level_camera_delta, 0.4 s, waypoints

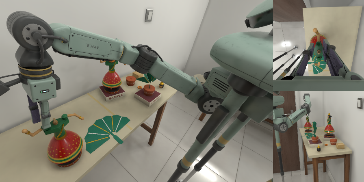R -244 330 258, -12 98 -15, -74 1 67, 27. Base. Camera 1377, 6 60 80, 99 -11 0

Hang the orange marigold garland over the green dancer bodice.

R580501634501532493532 B500500500
